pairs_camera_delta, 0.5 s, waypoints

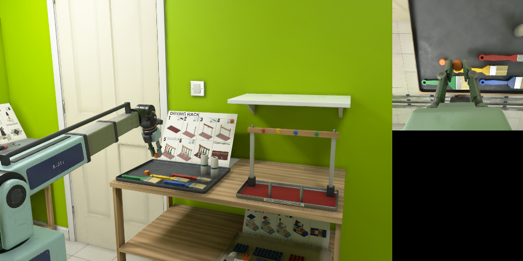R -189 108 1630, 16 83 53, 93 6 -36, 23. Base. Camera 1337, -2 -98 -19

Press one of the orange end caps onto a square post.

position x=+190 y=-80 z=-91 rotation rx=+0.0 ry=+12.5 rz=+2.4 grip=-13 | base forward=+0 left=+0 turn_left=+0.0
